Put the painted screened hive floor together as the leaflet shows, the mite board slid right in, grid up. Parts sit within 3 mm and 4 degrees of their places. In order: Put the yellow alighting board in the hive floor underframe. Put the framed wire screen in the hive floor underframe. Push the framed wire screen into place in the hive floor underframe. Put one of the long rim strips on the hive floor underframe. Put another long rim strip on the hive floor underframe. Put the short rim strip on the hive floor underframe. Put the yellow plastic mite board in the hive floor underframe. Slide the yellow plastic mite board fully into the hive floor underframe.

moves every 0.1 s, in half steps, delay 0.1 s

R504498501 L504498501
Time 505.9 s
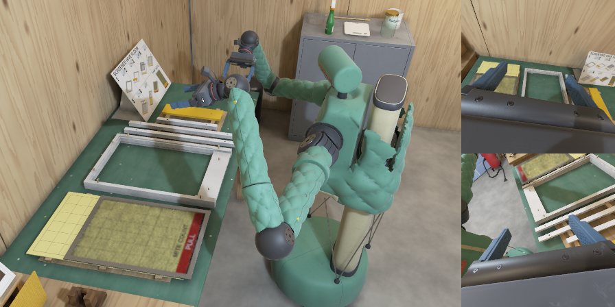C539 R511739687470553421408506539110e570807796 L459693569409534525528504596110e540746457

E490500
E465501
L504496501 E431502
E401503
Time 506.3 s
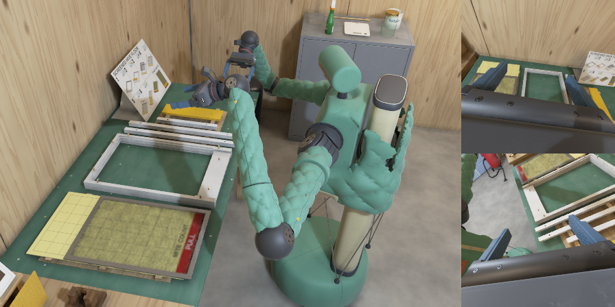C539 R511739687470553421408506539110e570807796 L459693569409534525528504596110e540747457

E387503
E393502
E419502
hold
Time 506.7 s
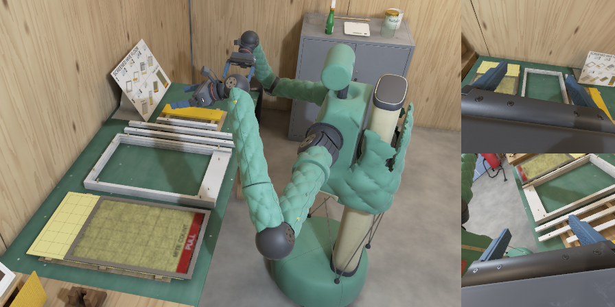C539 R512739687470553421408506539110e570807796 L459693569409534525528504596110e540746457

hold
hold
hold
hold
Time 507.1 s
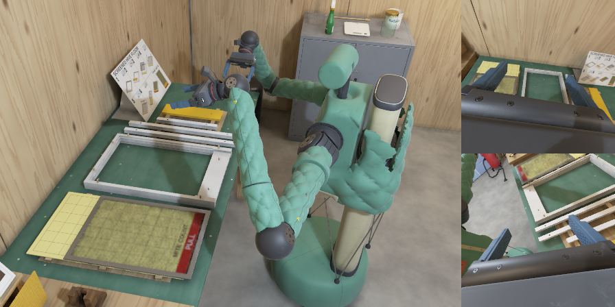C539 R512739687470553421408506539110e570807796 L459693569409534525528504596110e540746457

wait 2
R503496501 L504496500
R503488501e498496496 L504490500e498492501
R503480501e498486496 L504478500e498482501
R503470501e499476498 L504468500e498470501
R504462503e499468498 L503462501e504458498
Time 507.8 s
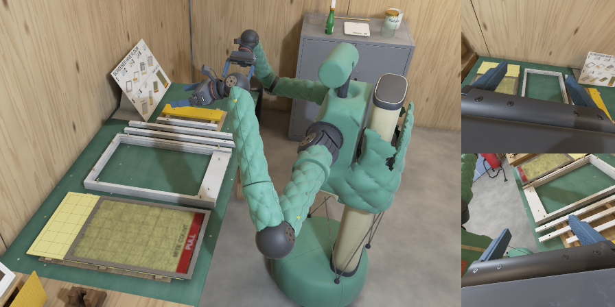C539 R511737687470553421408506539110e570805796 L460691568409534525528504596110e540744457

R504450503e496458497 L503450501e510442497
R504444500e494452496 L505442502e520428494
R503448501e495454498 L505446502e514436497
R503452501e496460497 L504452500e508446498
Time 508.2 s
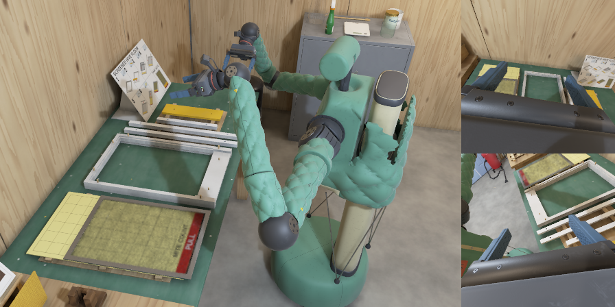C539 R511727687470553421408506539110e570796796 L460682569409534525528504596110e543733457

R501456502e498462496 L501458502e500456500
R503456501e498462496 L503454501e498458501
R503458501e499464498 L503458501e496460502
R504456500e498462496 L504456500e504452500
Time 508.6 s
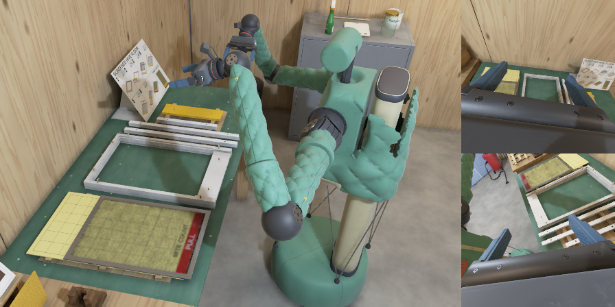C539 R511718687470553421408506539110e569787796 L459672569410534525528504596110e543723457

R505452502e498460496 L504452500e504450500
R505454502e499460498 L504452500e498456501
R503460501e499464498 L504458500e496460502
R501460502e498466496 L503460501e498458501
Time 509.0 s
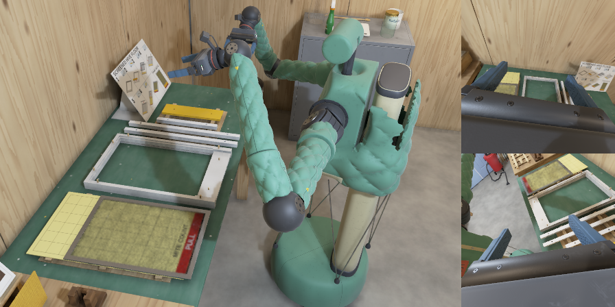C539 R512709687470553421408506539110e569778796 L460663569409534525528504596110e543714457

R503456501e498464496 L504456500e502454499
R504452500e498460496 L505454502e500452500
R504452500e499460498 L505452502e496456502
R504454503e499460498 L504454500e496456502
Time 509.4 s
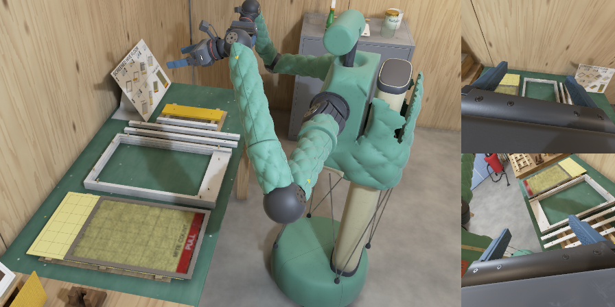C539 R511700687470553421408506539110e569769796 L459655569410535525528504596110e544705456

R504454503e498460496 L503454501e503450501
R503454501e498460496 L504452500e502450499
R504454500e498460496 L505452502e498454501
R503454501e498460496 L504454500e498456501
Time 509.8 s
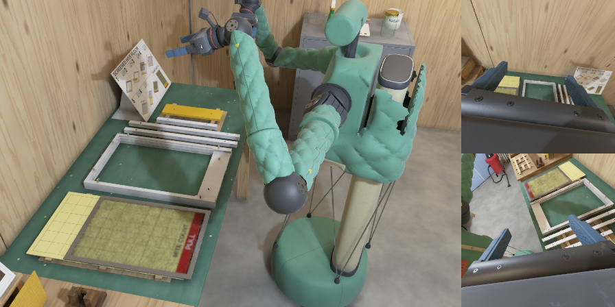C539 R511691687470553421408506539110e569760796 L459646569409535525528504596110e543696456

R504454503e499460498 L503454501e498456501
R504458503e501464497 L504458500e496460502
R505468502e503472496 L505468502e479484506
R504476500e503480496 L504476500e480490506
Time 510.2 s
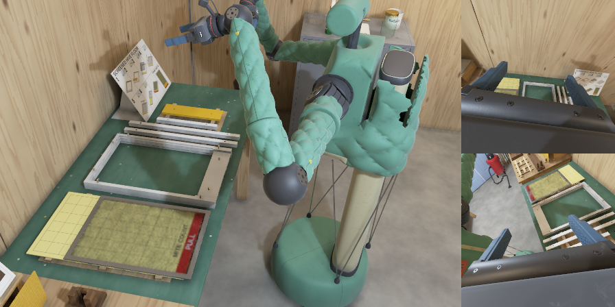C539 R511682687470553421408506539110e570751796 L459637569410535525528504596110e543688457

R503488501 L503488501e492494502
hold
hold
hold
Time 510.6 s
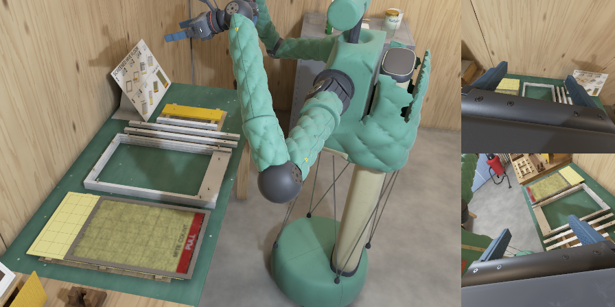C539 R511680687470553421408506539110e570748796 L459634569410534525528504596110e539688458

hold
hold
B498502501
B493507503
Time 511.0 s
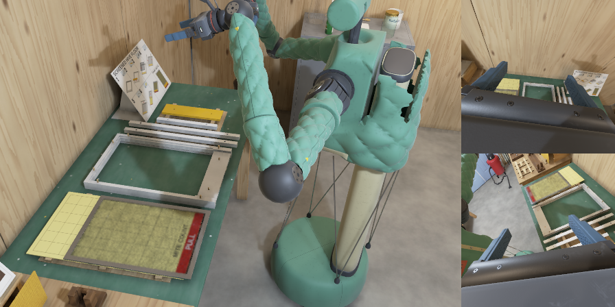C539 R511680687470553421408506539110e570748796 L460634569409534525528504596110e540688458

B486513505
B479520508
B473526510
B468531512
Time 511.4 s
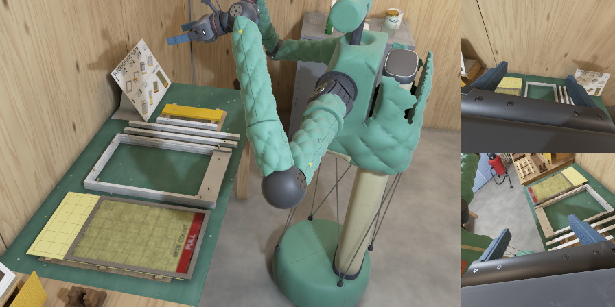C539 R513680679472553420407507537110e570748788 L463634561409535523526504596110e543690450

B462537515
B458540517
B453544518
B450546519
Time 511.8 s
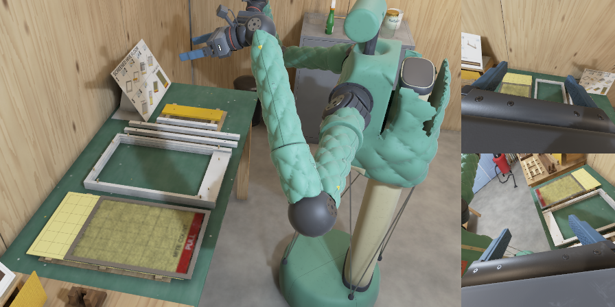C539 R520680653475553419406506533110e572748766 L474634533408534520522504597110e559689426

B448549520
B448550520
B447551521
B447549521
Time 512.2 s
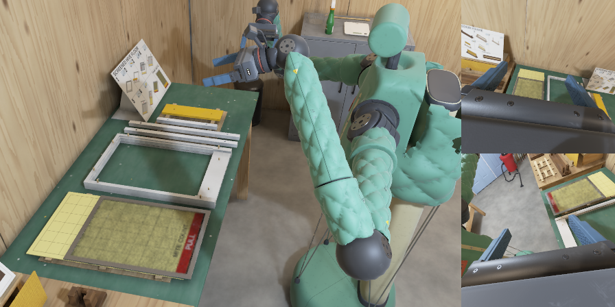C539 R530679620479553418404506528110e576748735 L492634497407534515517504599110e583688396

B450546519
B453545518
B456542517
B462536515
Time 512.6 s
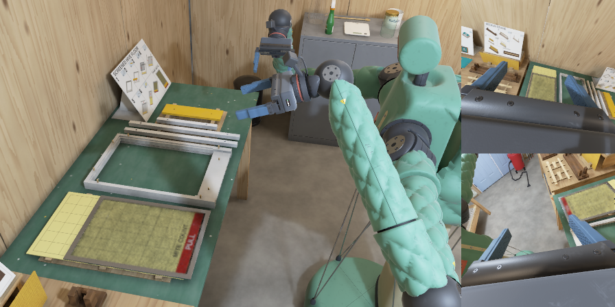C539 R543680587484553417403506523110e582748705 L511634462407534509511504599110e610686366

B466532513
B471527511
B478521509
B485515506
